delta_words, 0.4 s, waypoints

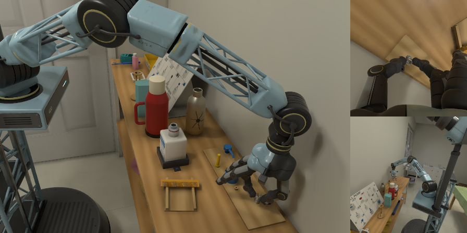R 266 622 583, -5 100 3, -82 -6 56, 13, tips 0 -18 176, 30 112 167, 0 18 178, -30 111 167. Base. Camera 714, 2 53 85, 100 -4 0

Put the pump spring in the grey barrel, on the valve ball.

R left 93 up 90 away 93 ccw 4 close 13t500503499i500500500m500495498r500500500 B500500500
